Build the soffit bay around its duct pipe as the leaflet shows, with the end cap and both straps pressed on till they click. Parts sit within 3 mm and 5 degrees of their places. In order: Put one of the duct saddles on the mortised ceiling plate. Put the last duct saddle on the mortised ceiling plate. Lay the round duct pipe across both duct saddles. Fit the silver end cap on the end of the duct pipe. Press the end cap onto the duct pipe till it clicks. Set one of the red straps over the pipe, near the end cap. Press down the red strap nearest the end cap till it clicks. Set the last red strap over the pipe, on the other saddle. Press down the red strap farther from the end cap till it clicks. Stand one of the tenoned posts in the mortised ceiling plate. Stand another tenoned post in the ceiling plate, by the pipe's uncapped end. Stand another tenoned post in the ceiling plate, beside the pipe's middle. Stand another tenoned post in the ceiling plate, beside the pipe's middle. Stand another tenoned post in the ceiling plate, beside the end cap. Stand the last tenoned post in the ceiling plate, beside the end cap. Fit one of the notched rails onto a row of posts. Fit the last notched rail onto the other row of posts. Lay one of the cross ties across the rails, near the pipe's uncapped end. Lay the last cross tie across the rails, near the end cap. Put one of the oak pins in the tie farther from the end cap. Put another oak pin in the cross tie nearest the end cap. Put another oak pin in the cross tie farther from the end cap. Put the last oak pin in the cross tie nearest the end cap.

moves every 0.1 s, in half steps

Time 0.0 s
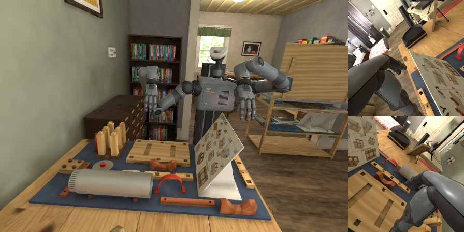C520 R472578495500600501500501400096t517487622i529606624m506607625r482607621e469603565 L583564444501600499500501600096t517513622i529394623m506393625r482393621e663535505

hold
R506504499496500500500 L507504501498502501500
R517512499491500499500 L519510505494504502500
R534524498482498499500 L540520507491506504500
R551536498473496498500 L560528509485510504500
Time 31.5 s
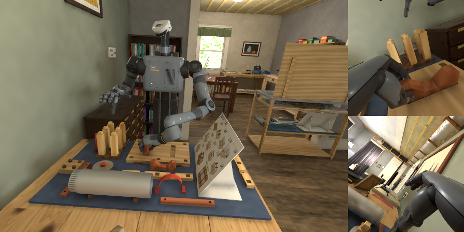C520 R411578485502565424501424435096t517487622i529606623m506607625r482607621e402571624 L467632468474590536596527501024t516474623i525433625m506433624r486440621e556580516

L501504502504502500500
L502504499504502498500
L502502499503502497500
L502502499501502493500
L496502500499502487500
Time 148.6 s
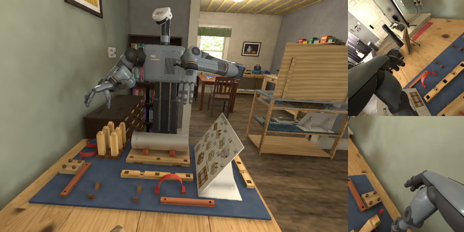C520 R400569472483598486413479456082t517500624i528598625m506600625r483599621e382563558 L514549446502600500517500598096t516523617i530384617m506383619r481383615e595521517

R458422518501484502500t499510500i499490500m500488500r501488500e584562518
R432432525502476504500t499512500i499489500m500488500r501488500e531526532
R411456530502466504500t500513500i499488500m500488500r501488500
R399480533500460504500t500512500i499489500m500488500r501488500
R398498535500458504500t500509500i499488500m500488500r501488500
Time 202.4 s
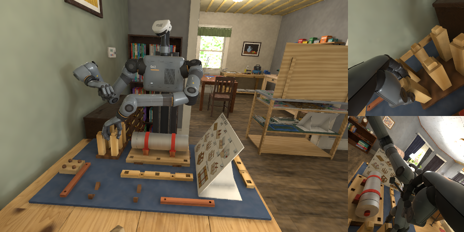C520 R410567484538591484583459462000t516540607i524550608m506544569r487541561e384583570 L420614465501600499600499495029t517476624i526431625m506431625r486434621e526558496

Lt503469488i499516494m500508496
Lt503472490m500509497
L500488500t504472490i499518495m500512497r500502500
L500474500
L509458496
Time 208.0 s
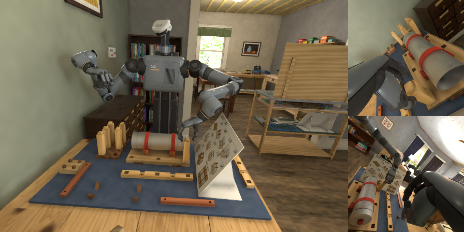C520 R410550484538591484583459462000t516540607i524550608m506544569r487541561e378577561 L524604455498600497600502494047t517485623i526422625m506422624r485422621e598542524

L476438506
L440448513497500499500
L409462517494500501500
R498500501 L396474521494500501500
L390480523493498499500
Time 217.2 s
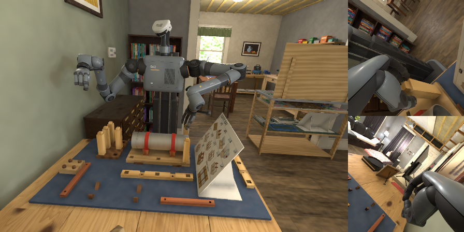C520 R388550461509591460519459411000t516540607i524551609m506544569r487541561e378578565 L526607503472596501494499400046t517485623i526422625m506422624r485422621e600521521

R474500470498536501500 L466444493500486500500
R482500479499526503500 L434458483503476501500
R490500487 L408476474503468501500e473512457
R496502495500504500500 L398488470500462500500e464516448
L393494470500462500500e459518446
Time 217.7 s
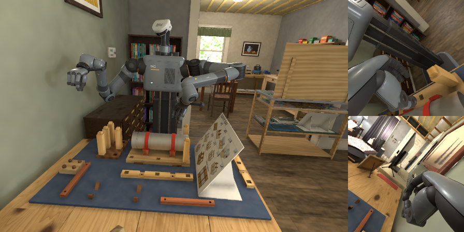C520 R384550456500591459502459409000t516540607i524551608m506544569r487541561e378578563 L508597498473596495518500402046t517485623i526422625m506422624r485422621e595521514

L392496472501462502500
R500498500 L392494472501460502500
L392494472498460501500
L391496471498460501500
L391496471499460503500e437510455
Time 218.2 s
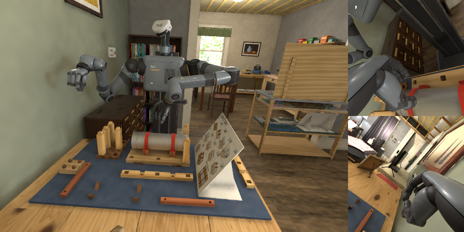C520 R384550456500591459501459409000t516540607i524551608m506544569r487541561e378578562 L480596490477596486551500414046t517485623i526422625m506422624r485422621e581527500

L391496471499460503500e433502457
L391496471498460501500
L390496471498460501500
L391494471499460503500
L391494471499462503500
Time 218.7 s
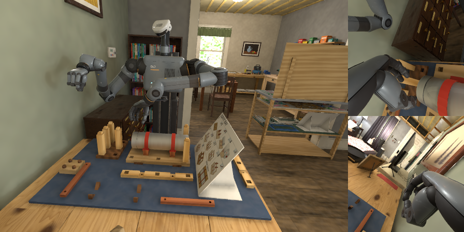C520 R384550456500591459501459409000t516540607i524551608m506544569r487541561e378578563 L451594481484596479579500438046t517485623i526422625m506422624r485422621e561527489

L391496471498462501500
L390496471498460501500e405500482
L390496471499460503500
L391496471499460503500
L393498470498460501500
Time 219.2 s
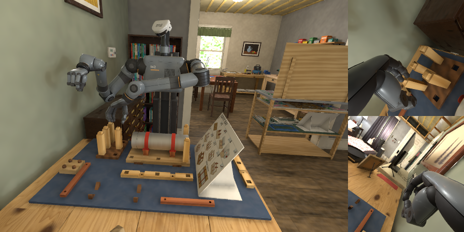C520 R384550456500591459501459409000t516540607i524551608m506544569r487541561e378578562 L422593473492597475596500471046t517485623i526422625m506422624r485422621e535529485

L398504470498464501500
L406516473496466502500
L434542483496476502500
L466562491498486501500
L488572492
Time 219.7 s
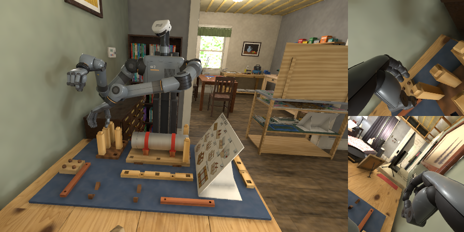C520 R383550456500591459501459409000t516540607i524551608m506544569r487541561e378578562 L402601467500596474600499496046t517485623i526422625m506422624r485422621e513537491

L498572496
L502562499
L500546500e496520511
L500526500e498506505
hold
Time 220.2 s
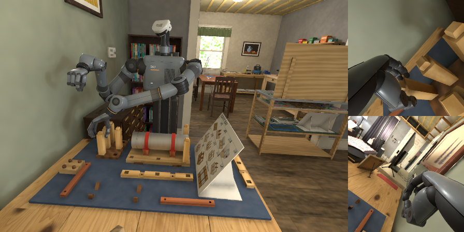C520 R383550456500591459501459409000t516540607i524551608m506544569r487541561e378578562 L401615467499596473600500496046t517485623i526422625m506422624r485422621e510544494

hold
hold
Lt500496500i500503500m500503500r500503500
Lt500491500i499508500m500508500r501508500
Lt500487500i499512500m500512500r501512500
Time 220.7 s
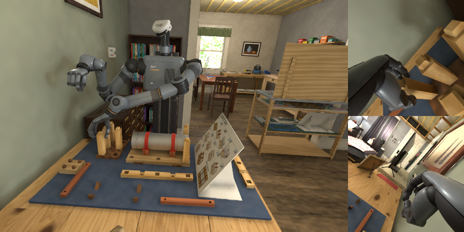C520 R384550456500591459501459409000t516540607i524551608m506544569r487541561e378578562 L401615467499596473600500496039t517481623i526426625m506425625r485425621e510544494

Lt500489500i499512500m500512500r501512500
Lt500495500i500505500m500505500r500505500
Lt501491497i500505498m500502498r500503500
Lt502478493i499510496m500504497
Lt503469489i499516495m500507497
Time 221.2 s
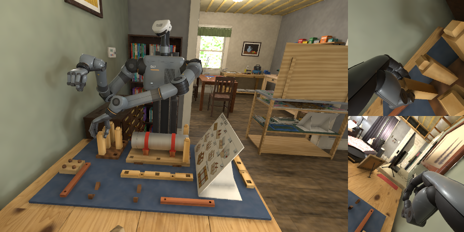C520 R384550456500591459501459409000t516540607i524551608m506544569r487541561e378578562 L401615467499596473600500496027t517475623i525432625m506431624r486436621e510544494

L500496500t503471490i499516495m500509497
L500482500t504471490i499518494m500511496r500502500
L502466499t504472490
L517452493
L535446485
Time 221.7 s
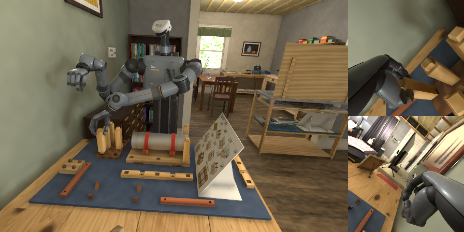C520 R383550456500591458501458409000t516540607i524551608m506544569r487541561e378578562 L403608466499596473600500496026t516474623i525432624m506431624r486438621e512541492

L563460469
L587482458
L600494450e590482481
L601498452e588478486
L603498460
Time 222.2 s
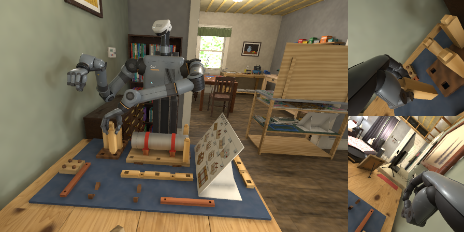C520 R384550456500591459502459409000t516540607i524551608m506544569r487541561e378578562 L425603455499596473600500496026t516474623i525432624m506431624r486438621e533535486

L604500468
L608498477
L611500489
L611500500e594476521
L609500510
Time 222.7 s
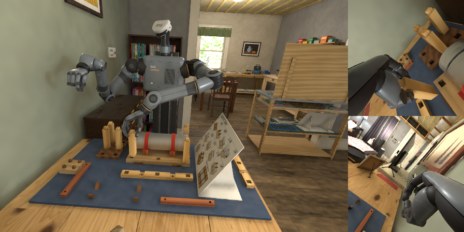C520 R384550456500591459501459409000t516540607i524551608m506544569r487541561e378578562 L454602451499596473600500496026t516474623i525432624m506431624r486438621e559531489

L606502518
L603504521
L596508520502502499500
L585514520t505472490
L559522516
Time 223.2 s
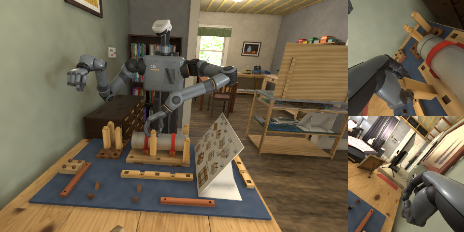C520 R384550456500591458502458409000t516540607i524551608m506544569r487541561e378578563 L480604456498596473600500495026t516474623i525432624m506431624r486438621e580526500

L534524509
L514516503
L504506500
L500500500499500498500
hold
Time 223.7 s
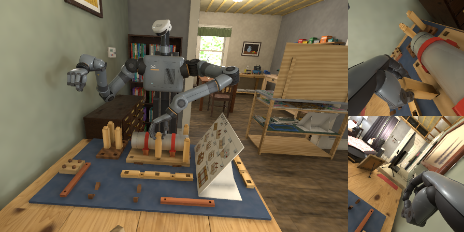C520 R384550456500591459501459409000t516540607i524551608m506544569r487541561e378578563 L485607457499596473600499495026t517474623i525432624m506431624r486438621e583526502

hold
L501504502500498500500
L502510504501496502500
L502514506499496503500
L503514503499496503500
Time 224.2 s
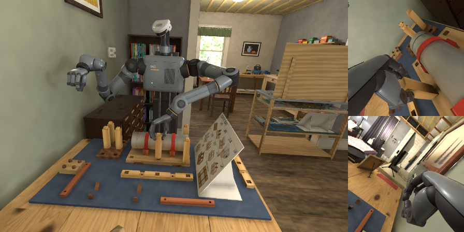C520 R384550456500591459501459409000t516540607i524551608m506544569r487541561e378578563 L485609458499596473600500497026t517474623i525432624m506431624r486438621e584529503

L503516501
L500518500
L500516500
L500514500
hold
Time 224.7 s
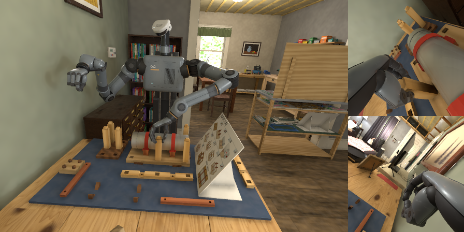C520 R384550456500591459501459409000t516540607i524551608m506544569r487541561e378578563 L485613458499596473600501498026t517474623i525432624m506431624r486438621e584532503

hold
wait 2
Lt503485497i499509498m500506499
Lt500499500i500501500m500501500
Lt500501500i500499500m500499500r500499500
Lt500501500i500498500m500498500r500498500
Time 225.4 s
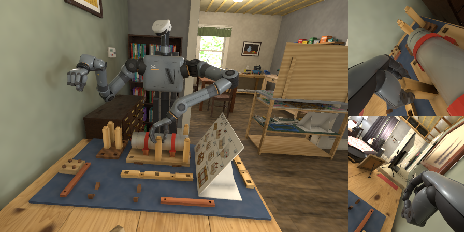C520 R384550456500591458501458409000t516540607i524551608m506544569r487541561e378578563 L485613458499596473600501498030t516476623i526430625m506430625r486437621e584532503

Lt500501500i500498500m500498500r500497500
Lt500502500i500498500m500497500r500496500
Ri500498500 Lt500509500i501492500m500492500r499488500
Lt501508500i501493500m500494500r499487500
Ri500498499
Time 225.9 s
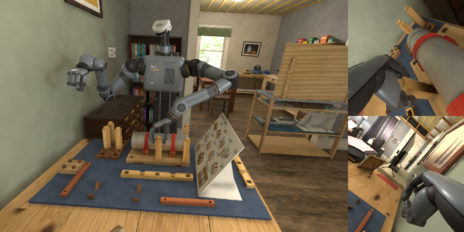C520 R384550456500591458501458409000t516540607i524550609m506544569r487541561e378578563 L485614458499596473600501498045t517484623i526422625m506422625r485424621e583532503

L500500500i500499500
hold
hold
L500490500e498486496
L500476500
Ri500499499 L500458500
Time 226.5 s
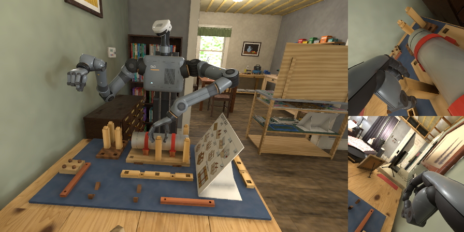C520 R384550456500591459501459409000t516540607i524550609m506544569r487541561e378578563 L485611458499596473600501498046t517485623i526422625m506422625r485422621e584529503

L501442502
L483438512502500499500
L453448527504500498500
L426464541506502499500
L410480550508502499500
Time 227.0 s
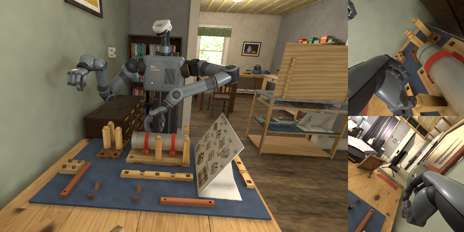C520 R384550456500591458501458409000t516540607i524551608m506544569r487541561e378578563 L476598463499597475600501498046t517485623i526422625m506422625r485422621e581525500

L406490554510500498500
L404492555508500499500e429524461
L404492555509502501500e423518463
L404492555509502501500
L406492554509500501500
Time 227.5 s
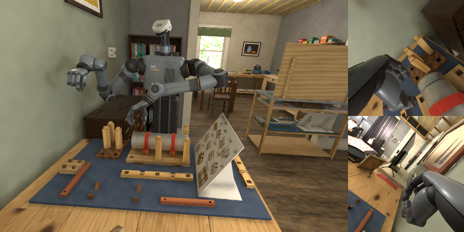C520 R384550456500591459501459409000t516540607i524551608m506544569r487541561e378578563 L450596478500599484600499497046t517485623i526422625m506422625r485422621e561530490

L406492554509500501500
L406492554509502501500
L404492555509502501500
L405492556508500499500e406506495
L404492555506500499500
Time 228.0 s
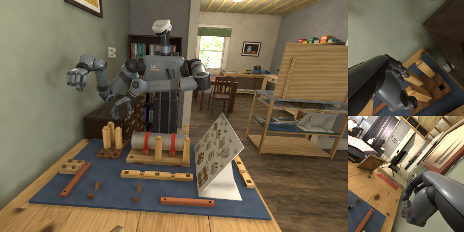C520 R384550456500591459501459409000t516540607i524551608m506544569r487541561e378578563 L424594492501600492600499497046t517485623i526422625m506422625r485422621e536535486

L407496553507502501500
L413506551509502501500
L430526541
L456550525503500501500
L481568511
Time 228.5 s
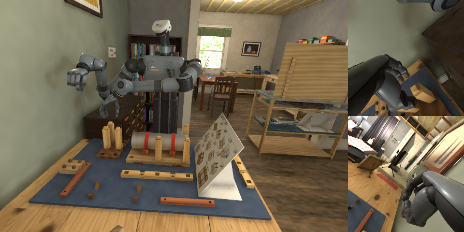C520 R383550456500591459501459409000t516540607i524551608m506544569r487541561e378578562 L404599504502600498600498496046t517485623i526422625m506422625r485422621e515539491

L496572502
L500566500
L502552499501500502500e499522509
L500534500
hold
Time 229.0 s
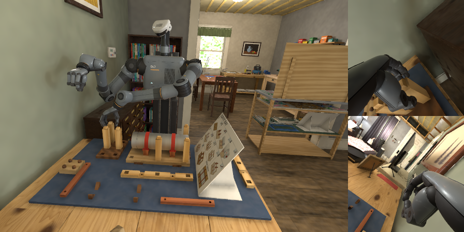C520 R384550456500591459501459409000t516540607i524551608m506544569r487541561e378578563 L403614504501600499600499495046t517485623i526422625m506422625r485422621e513546494

hold
hold
L502500499
hold
L501500497
